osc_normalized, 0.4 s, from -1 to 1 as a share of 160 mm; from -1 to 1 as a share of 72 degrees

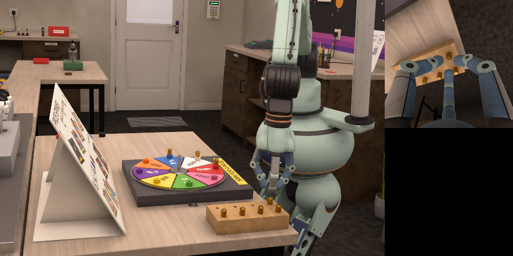R 400 342 86, 0 0 -100, -32 95 0, 21, tips 0 -19 146, 16 9 147, -16 9 146. Base. Camera 1178 1100 500, -56 -79 -26, -82 57 5

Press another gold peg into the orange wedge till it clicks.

[0.002, 0.002, -0.158, 0.000, 0.000, 0.000, 0.83, 0.000, 0.028, -0.001, -0.033, -0.013, -0.001, 0.016, -0.010, 0.007, 0.000, 0.000, 0.000]
